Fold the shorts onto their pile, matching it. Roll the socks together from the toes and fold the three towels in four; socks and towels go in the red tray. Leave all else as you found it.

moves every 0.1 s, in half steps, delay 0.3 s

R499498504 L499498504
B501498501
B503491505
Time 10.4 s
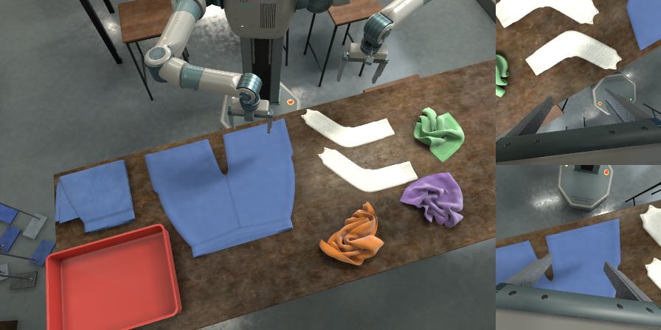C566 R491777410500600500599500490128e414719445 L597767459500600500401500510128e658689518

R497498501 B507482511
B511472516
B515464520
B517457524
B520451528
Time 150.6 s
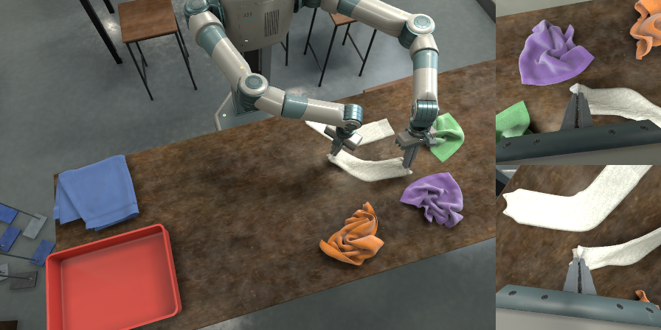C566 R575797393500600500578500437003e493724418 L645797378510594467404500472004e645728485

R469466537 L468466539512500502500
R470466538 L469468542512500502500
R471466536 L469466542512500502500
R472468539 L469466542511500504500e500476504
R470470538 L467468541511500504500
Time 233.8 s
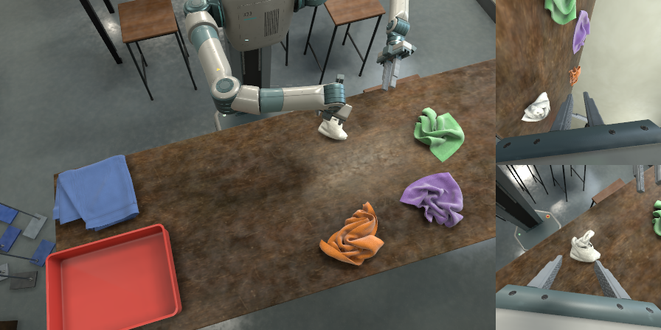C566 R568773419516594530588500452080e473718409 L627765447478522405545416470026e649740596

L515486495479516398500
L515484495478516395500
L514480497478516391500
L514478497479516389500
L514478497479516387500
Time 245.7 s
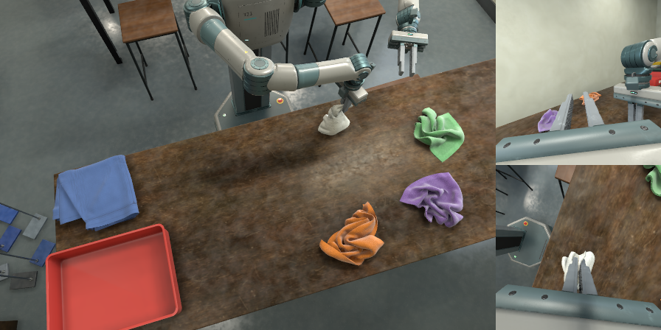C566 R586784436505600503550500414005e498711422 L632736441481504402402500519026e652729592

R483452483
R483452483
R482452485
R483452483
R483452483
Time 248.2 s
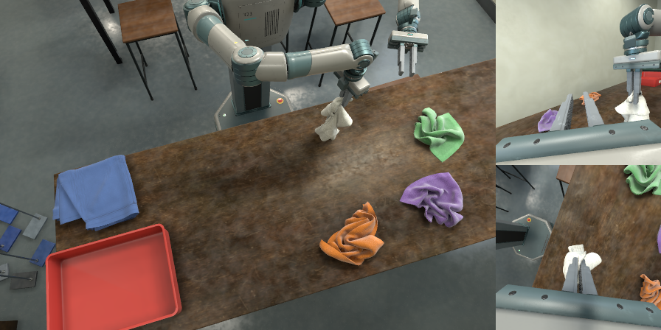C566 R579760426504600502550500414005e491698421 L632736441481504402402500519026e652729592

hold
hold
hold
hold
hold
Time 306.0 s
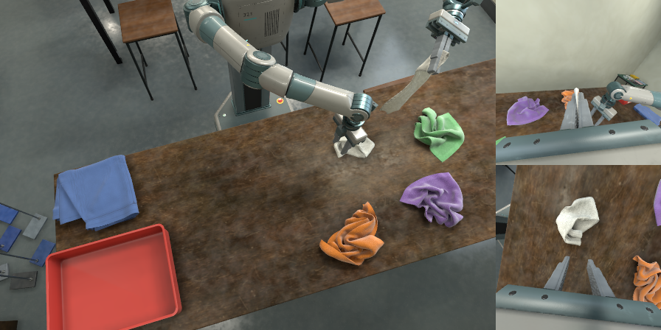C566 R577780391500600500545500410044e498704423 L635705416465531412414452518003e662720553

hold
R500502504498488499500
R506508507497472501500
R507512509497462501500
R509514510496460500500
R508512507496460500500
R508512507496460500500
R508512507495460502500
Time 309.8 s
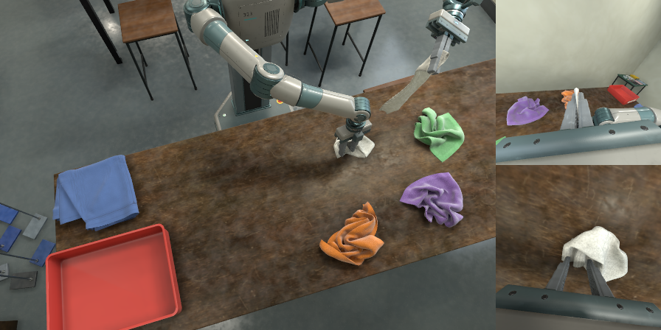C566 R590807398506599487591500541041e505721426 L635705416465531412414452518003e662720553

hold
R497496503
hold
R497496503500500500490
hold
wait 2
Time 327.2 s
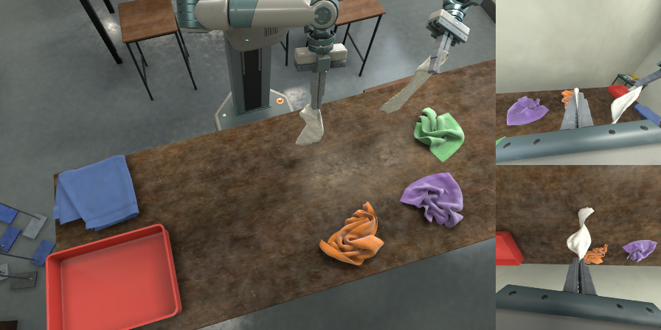C566 R542702385504591458599500511003e456656433 L635705416465531412414452518003e662720553

hold
hold
hold
hold
hold
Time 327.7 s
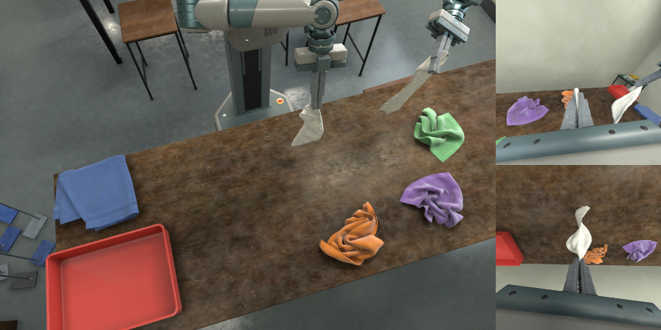C566 R542702385504591458599500511003e456656433 L635705416465531412414452518003e662720553

hold
hold
hold
hold
hold
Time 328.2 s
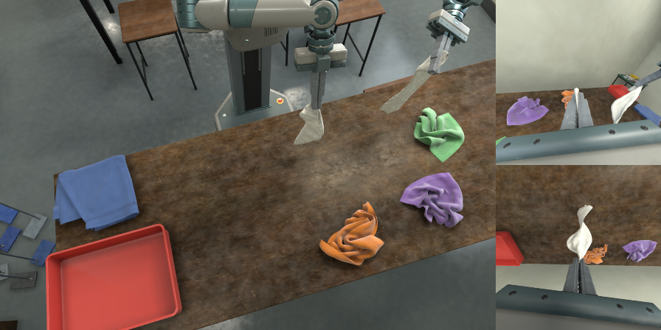C566 R542702385504591458599500511003e456656433 L635705416465531412414452518003e662720553

hold
hold
hold
hold
hold
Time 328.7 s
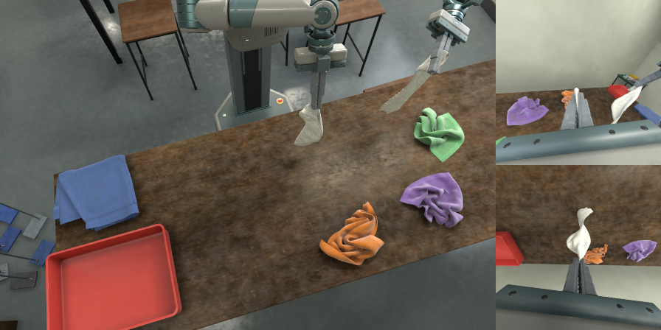C566 R542702385504591458599500511003e456656433 L635705416465531412414452518003e662720553

hold
hold
hold
hold
hold
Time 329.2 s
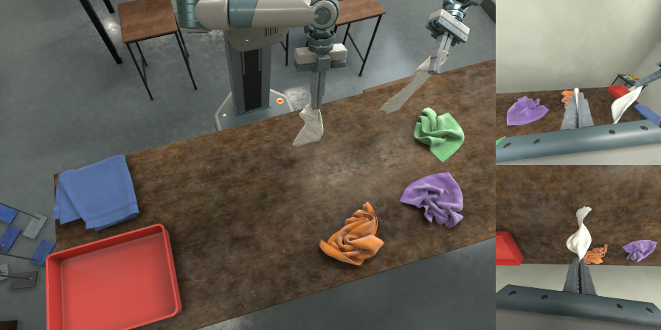C566 R542702385504591458599500511003e456656433 L635705416465531412414452518003e662720553

hold
hold
R464498499498502499500e471494502 L473498498502500501500
R431498495496502499500 L449498493504498501500
R404496493494504498500 L429496490506498502500
R398498493 L423496489506498502500
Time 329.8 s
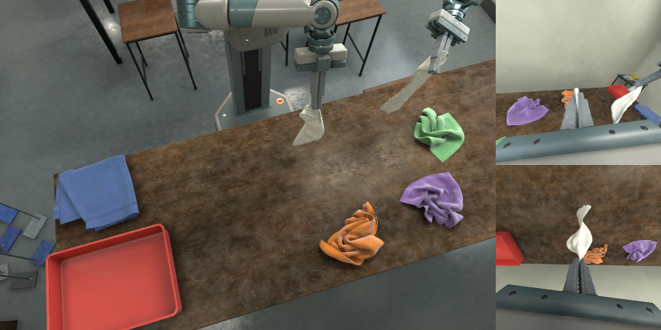C566 R541702385504591458599500511003e456656433 L635705416465531412414452518003e662720553

R400498493496504500500 L425496488506498502500
R404500493496504500500 L431498490507498505500
R406500494496504500500e418502507 L433498491507498505500e498480467
R404498493496504500500e417504509 L431498490505498504500e498478465
R402496494496504500500e418506511 L427498489506498502500
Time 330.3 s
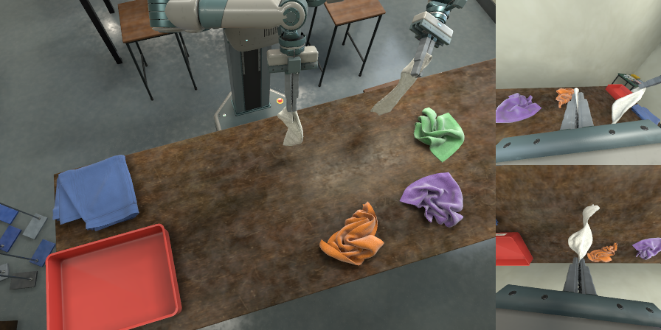C566 R521702382504589455600500508003e438654432 L620705414466534412414450514003e662718548

R402498494496504500500e419510510 L427496489506498502500
R402500492496504500500e421514510 L429498490505496504500
R402498492496504500500e422516513 L429498490505496504500
R404498493496504500500e421520515 L429498490505498504500
R403498495496504500500e423522515 L429496490507498503500
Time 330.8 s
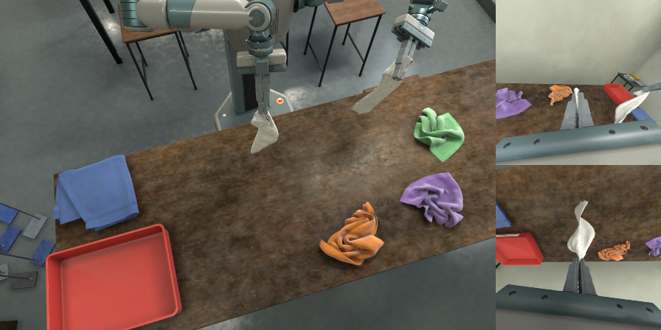C566 R500702381503587451600500506003e418655435 L605705411466537413416447510003e662714540

R402498492496504500500e424524518 L429498490507498503500
R404498493496504500500 L428498492506498502500
R412500496496504500500 L423500494505498504500
R423498498 L417502498505498504500
R432498499496504500500 L415504499506498502500
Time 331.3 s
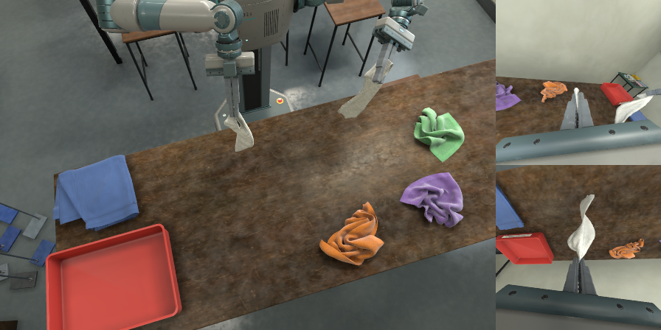C566 R479702378502585448600500503003e399660438 L589705408467540415417444506003e660708530

R434498500 L412504500504498501500e474466434
R432500499497504501500 L412504500504498501500e472466433
R432498499497504501500 L412504500506498502500e468464432
R432498499496504500500 L414504501506498502500e465466431
R434498500 L414504501506498502500e461466429
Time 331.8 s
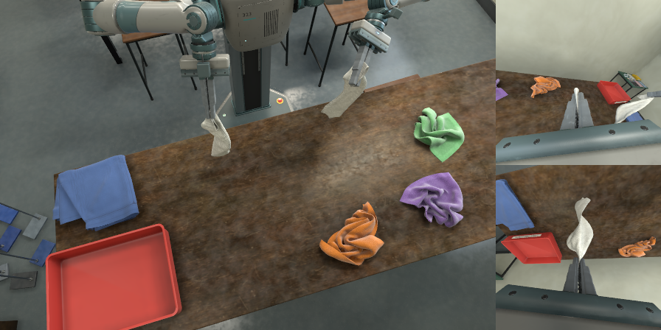C566 R462702377501584445600500501003e385665443 L571706407468543415418443502003e656702516

R434498500496504500500 L414504501504498501500e457468428
R434498500 L414504501503498503500e453468428
R434498500496504500500 L414506501505498504500
R434498500496504500500 L416506500505498504500
R434498500e461528524 L415504499506498502500
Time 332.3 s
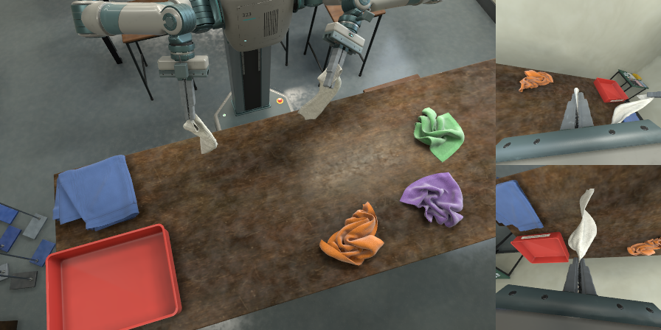C566 R447702376499582443600500498003e374671447 L551707406469546417419442499003e648694501

R435498501497504501500e463526524 L414504501
R435498501496504500500e465528523 L416504502504498501500
R435498501496504500500 L416504502503498503500
R435498501496504500500 L416504502505498504500
R438498500 L420504501506498502500
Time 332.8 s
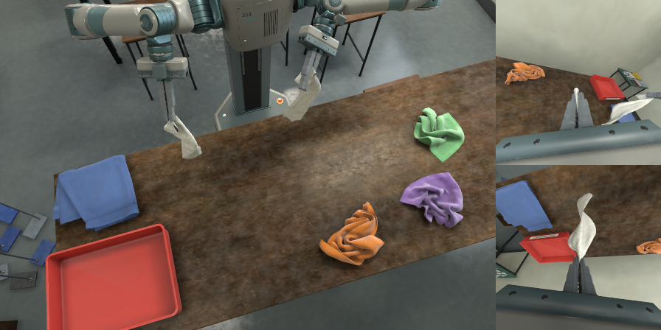C566 R432703376497581441600500495003e365678453 L532709405469548418420440495003e635687485

R460496499497502501500 L447502503
R482496502 L475500503
L499498504499500502500
hold
hold
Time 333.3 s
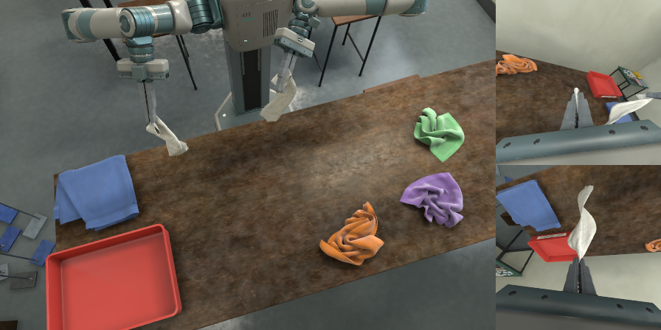C566 R418703375496579439600499494003e357686457 L515710405470550419421440492003e620681472

hold
hold
hold
R506498502
hold
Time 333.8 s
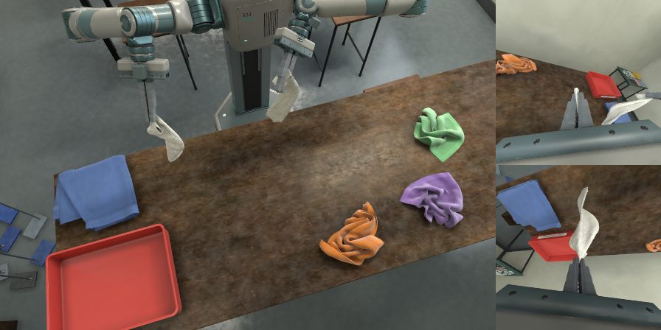C566 R419703375496579439600500493003e357686458 L515710405469550419421439492003e619681472

hold
hold
hold
hold
hold
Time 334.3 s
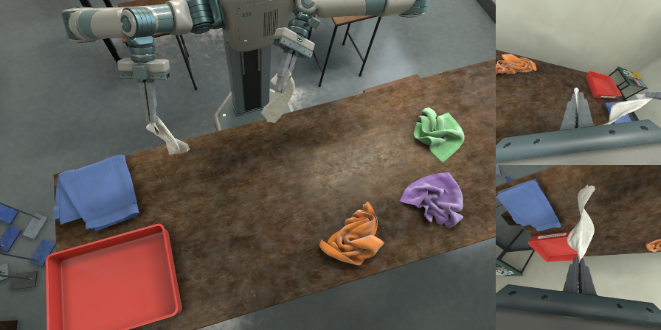C566 R419703375496579439600500493003e357686457 L515710405469550419421439492003e619681472

hold
hold
hold
hold
hold
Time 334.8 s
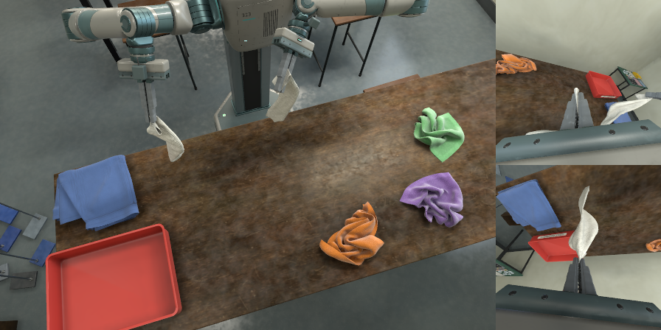C566 R419703375496579439600500493003e357686457 L515710405469550419421439492003e619681472

hold
hold
hold
hold
hold
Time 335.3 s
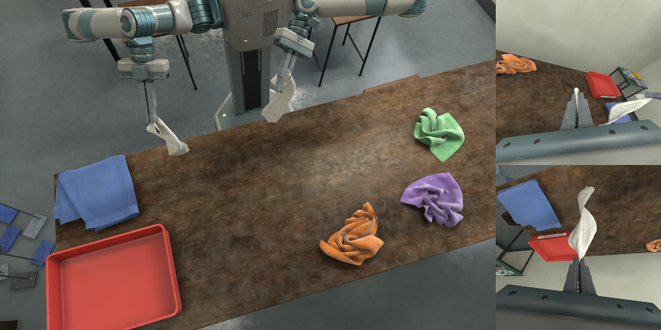C566 R419703375496579439600500493003e357686457 L515710405469550419421439492003e619681472

hold
hold
hold
hold
hold
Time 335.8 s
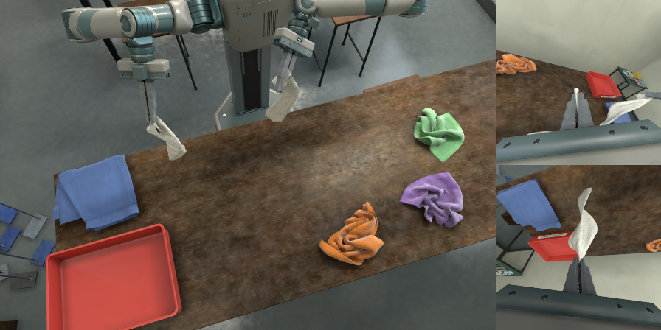C566 R419703375496579439600500493003e357686457 L515710405469550419421439492003e619681472

hold
hold
hold
hold
hold
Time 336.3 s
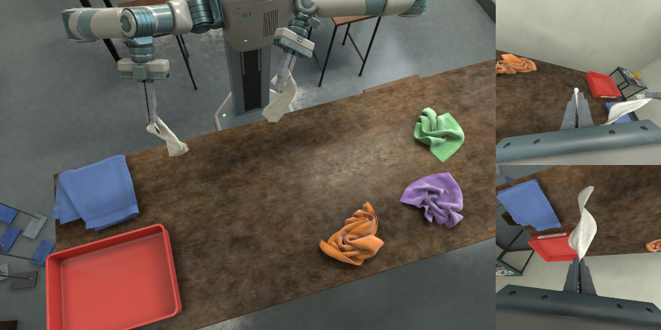C566 R419703375496579439600500493003e357686457 L515710405469550419421439492003e619681472

hold
hold
hold
hold
hold
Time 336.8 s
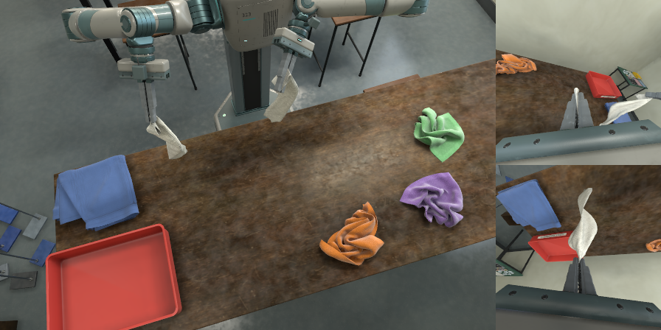C566 R419703375496579439600500493003e357686457 L515710405469550419421439492003e619681472

hold
hold
hold
hold
hold
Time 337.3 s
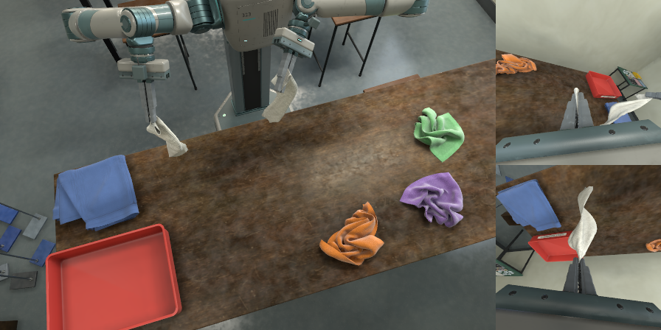C566 R419703375496579439600500493003e357686457 L515710405469550419421439492003e619681472

hold
hold
hold
hold
hold
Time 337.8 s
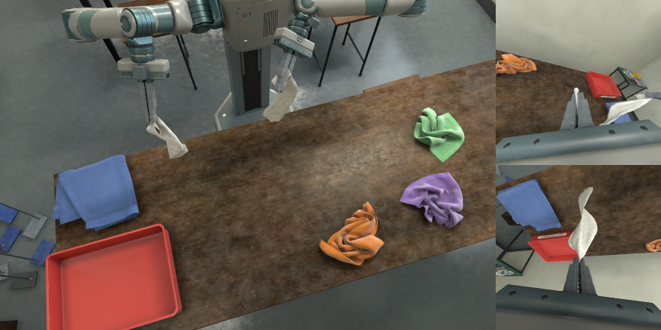C566 R419703375496579439600500493003e357686457 L515710405469550419421439492003e619681472

hold
hold
hold
hold
hold
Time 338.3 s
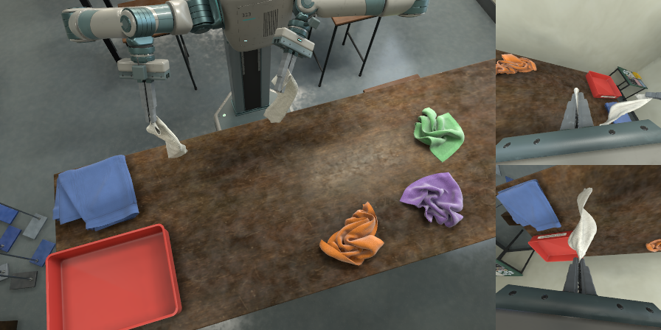C566 R419703375496579439600500493003e357686457 L515710405469550419421439492003e619681472

hold
hold
hold
hold
hold
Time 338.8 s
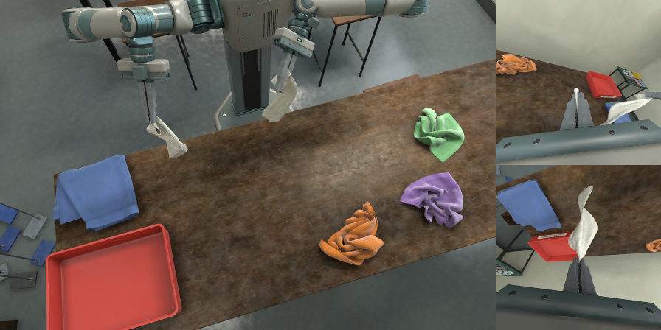C566 R419703375496579439600500493003e357686457 L515710405469550419421439492003e619681472

L483504494502498501500e478494485
L465510486502494501500e457492468
L450514479502492501500e441492458
L447516477501492503500e437498457
L447516477501494503500e439500459
L448516478501494503500
L450516479501494503500
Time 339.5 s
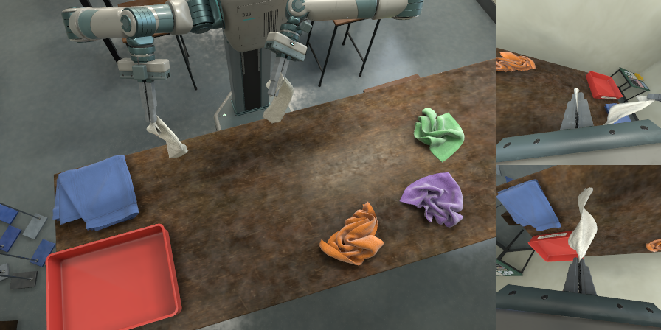C566 R419703375496579439600500493003e357686457 L508712402472551419422439489003e613679467

L455516478501492503500
L486526482503490503500
L518538486502488505500
L546546488504486506500
R505496504 L556550489504484506500
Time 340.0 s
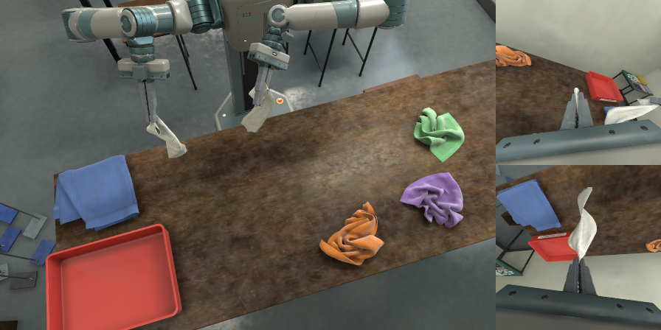C566 R419703375496579439600500493003e357685457 L497717396475552418423438484003e599679459

L556550489504484506500
L551550490505484504500
L551548490505484504500
L551550490505484504500
L552550488502486505500
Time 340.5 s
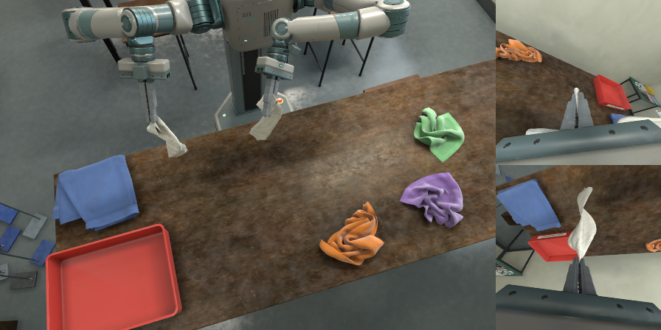C566 R419703375496579439600500493003e357685457 L506728392482553417429435474003e602686457

L552552488502486505500e525536501
L553552486502484505500
L550552487505484504500
L548554486505484504500
L548552486503484503500
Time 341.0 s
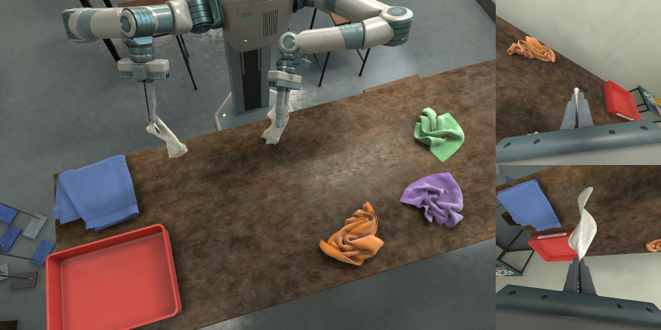C566 R419703375496579439600500493003e357686457 L518739389490555417435433464003e608695457

L550554487502484505500
L551552485502484505500
L551554485504486506500
L550552487505486504500
L550554487503486503500
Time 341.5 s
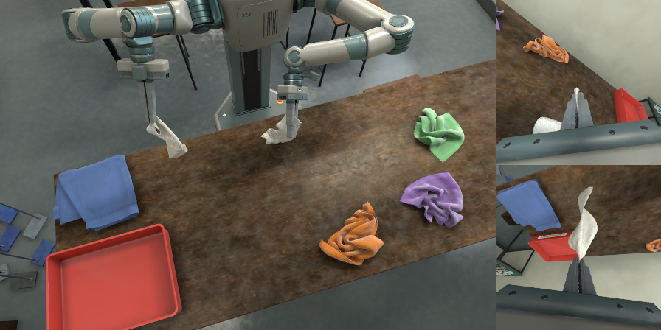C566 R419703375496579439600500493003e357686457 L528752385498557418442433454003e612703457

L550552487503484503500
L548552486502484505500
L548552486502484505500
L548554486502484505500e517532506
L550554487503486503500e516530508
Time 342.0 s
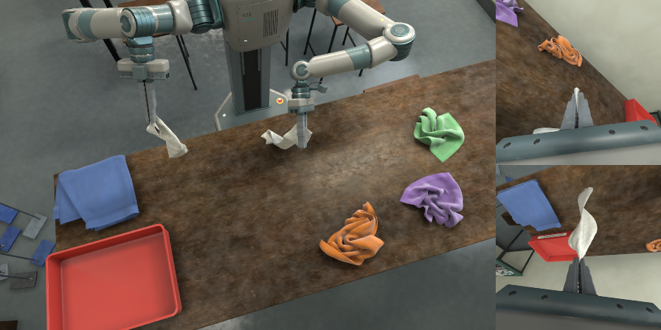C566 R419703375496579439600500493003e357686457 L540764382505560420450432446003e617713458

L547550488502486505500
L543550489502486505500
L541546488502486505500
L541548488500486504500
L541550488501486503500
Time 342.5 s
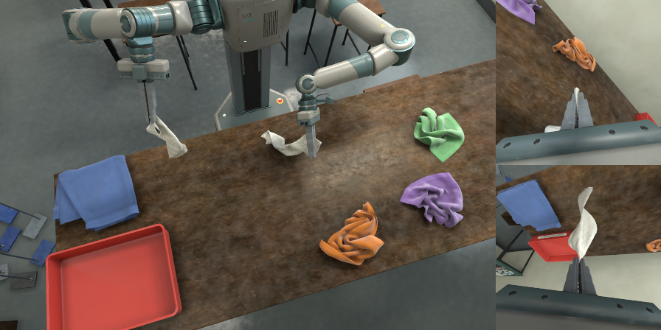C566 R419703375496579439600500493003e357686457 L550777378512562422459432440003e621720459

L541548488500486504500
L541548488500488504500
L543548489500488504500
L543548489500488504500
L543548489500486504500
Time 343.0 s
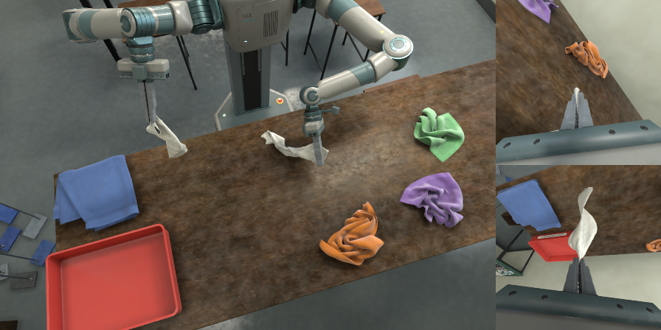C566 R419703375496579439600500493003e357686457 L559788375518563424468431435003e622729460

L541548488500486504500
L538546489501488503500
L526530495499492502500
L513512499
hold
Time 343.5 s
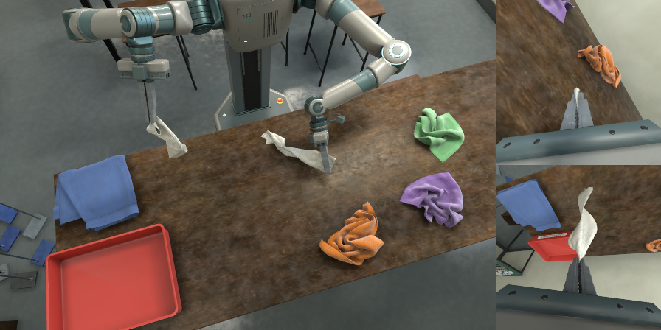C566 R419703375496579439600500493003e357686457 L568800371524564427477431432003e624736462

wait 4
L504498501
hold
hold
hold
L506500500500500500510
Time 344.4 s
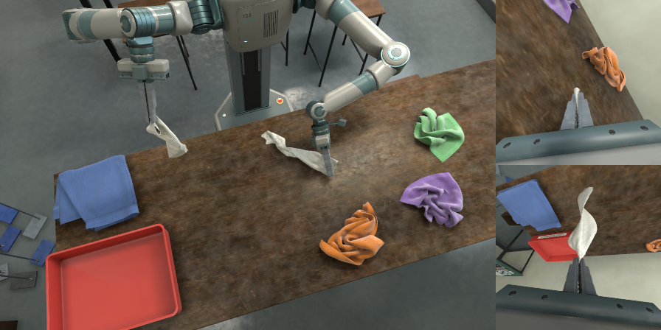C566 R419703375496579439600500493003e357686457 L571803371525564427479430431003e624739463

L513502499500500500509
L523502500
L530500501
L532498500
L534496500500500500503
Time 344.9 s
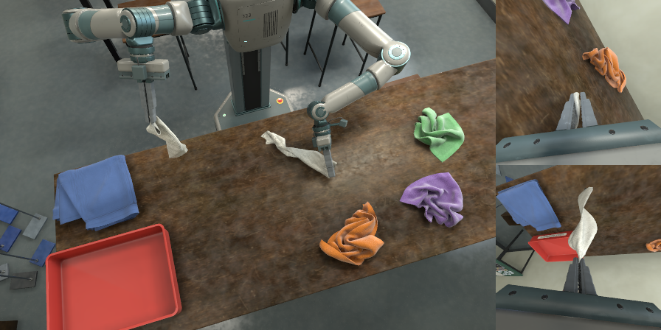C566 R419703375496579439600500493003e357686457 L572803370525564427479431431012e625739463

L534496500
L532496500500500500503
L534496500
L536494501
L542488508501504498500
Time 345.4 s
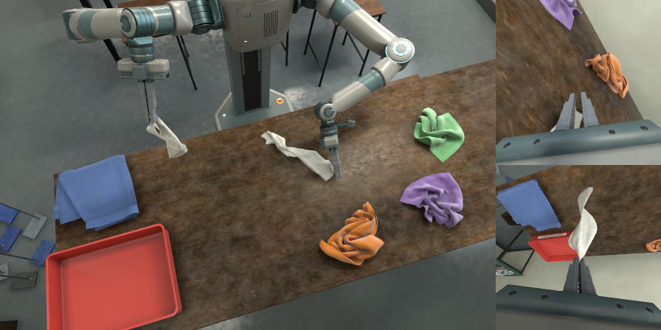C566 R419703375496579439600500493003e357686457 L579803370525564428478431431016e629739467

L550482515501508496504
L556476522502510494500
L557474524502512494500
L557474524502512494500e540474547
L555474525501512492504e538470547
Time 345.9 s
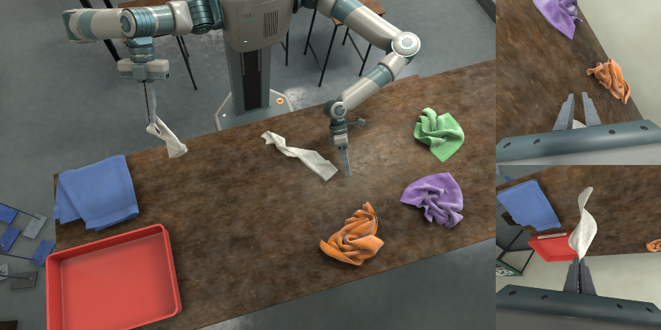C566 R419703375496579439600500493003e357686457 L589801371524564427476432431020e634737472

L543466527498518489500
L529458530497524486500
L520450531495530485500
L517448534493530484503
L517448534493530484500
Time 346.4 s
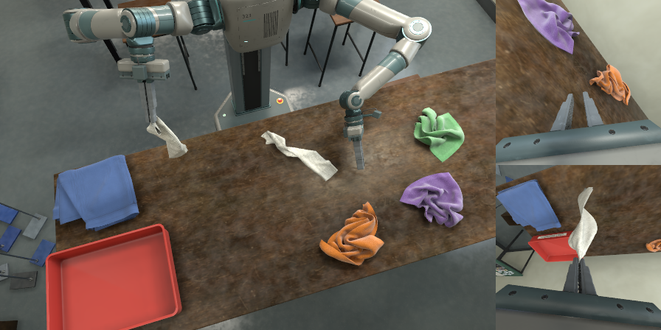C566 R419703375496579439600500493003e357687457 L600795376520563425463434435024e644731484

L515448534494530483500
L515448534494532483500
L515450534491532484504
L514450535493530484500e524472565
L514450535493530484500e520470564
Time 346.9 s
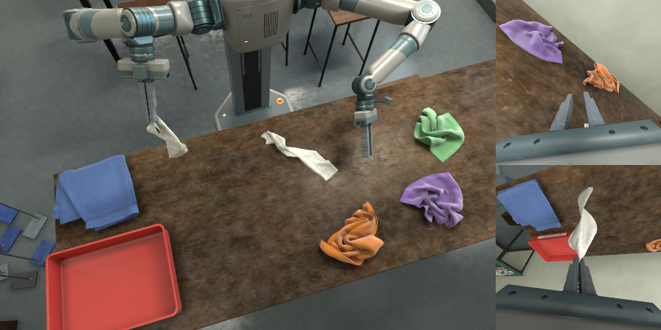C566 R419703375496579439600500493003e357687457 L604783383510557419441437449027e652725498

L514448535494530483500
L516452536494532483503
L514450535494532483500
L513452533493530484500
L510466525495520490500
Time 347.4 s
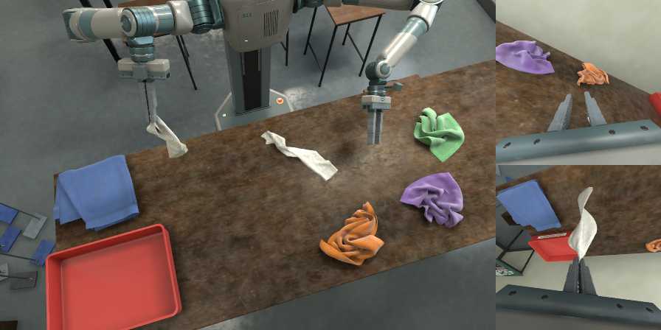C566 R419703375496579439600500493003e357686457 L607772391497553415423444469034e658719514

hold
hold
hold
hold
hold
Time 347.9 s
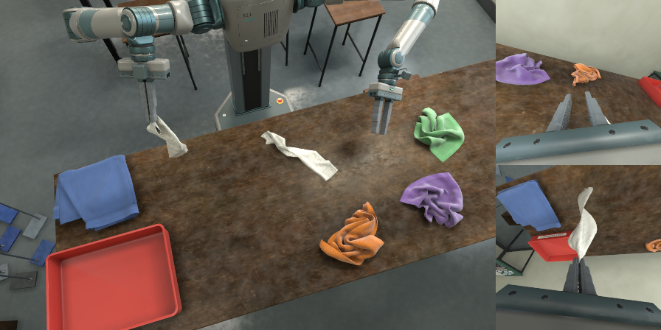C566 R419703375496579439600500493003e357686457 L609765396487550414415451484034e660715526

hold
L499498504
hold
hold
hold
hold
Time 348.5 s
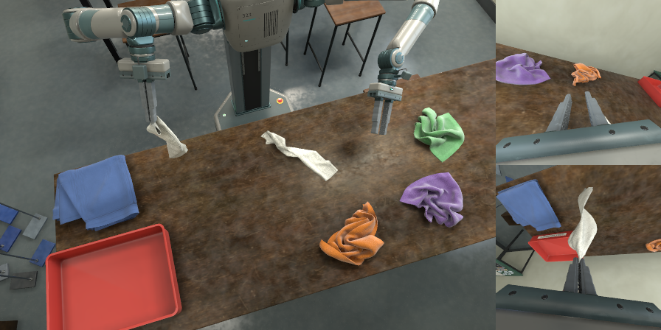C566 R419703375496579439600500493003e357686457 L609765396487550415415451484034e660715526

R529496513500496500500 L500492506498502499500
R562496524502492501500 L503486510
R584494532502488501500 L504480512496502499500
R590494533504486500500 L506480511496502499500
R590494535504486500500e539460483 L506480511496504499500
R588494532504488500500e541456484 L505480510496504499500
R588494534503488499500e543458482 L504480512496504499500
